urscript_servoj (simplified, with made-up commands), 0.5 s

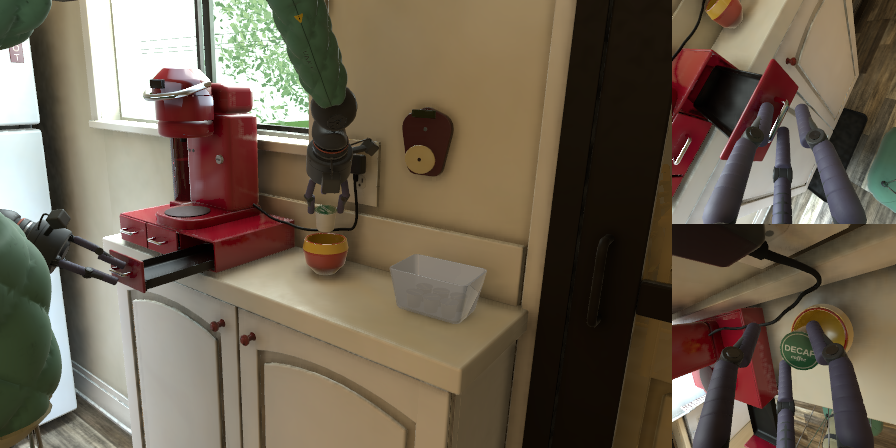R joints 6 47 8 84 34 19 124, 706 -124 145, 44 43 -79, 33 -89 -31, 53. L joints 35 22 68 106 125 59 -45, 358 79 40, 67 -57 -47, -69 -71 -12, 27. Torso joints 404. Camera -91 -790 381, 75 60 -26, 63 -78 1
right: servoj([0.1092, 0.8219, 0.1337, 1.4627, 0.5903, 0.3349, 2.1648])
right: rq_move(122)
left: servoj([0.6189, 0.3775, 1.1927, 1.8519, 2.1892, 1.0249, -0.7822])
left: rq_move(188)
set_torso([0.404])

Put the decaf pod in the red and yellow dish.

right: servoj([0.1274, 0.8659, 0.1615, 1.4225, 0.6588, 0.3163, 2.0780])
right: rq_move(130)
left: servoj([0.6170, 0.3780, 1.1924, 1.8510, 2.1914, 1.0250, -0.7809])
